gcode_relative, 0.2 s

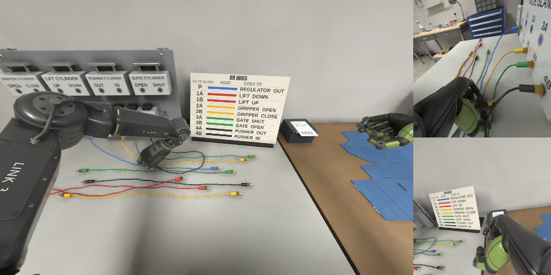R 409 -436 1081, 15 77 -62, 98 -18 1, 15, tips 17 26 106, 17 69 108, 6 43 74, -10 40 66, -22 39 59. L 522 216 866, 32 19 -93, 53 -85 1, 15, tips 17 -25 107, 17 -68 108, 6 -44 74, -10 -40 66, -21 -39 60. Base. Camera 107 -4 1342, 76 -1 -65, -2 -100 0

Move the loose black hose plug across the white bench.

T1 G91 G1 X0.0 Y0.0 Z0.0 A0.0 B0.0 C0.0 S15.6
T2 G91 G1 X0.8 Y1.4 Z-3.6 A0.0 B0.1 C-0.3 S15.6
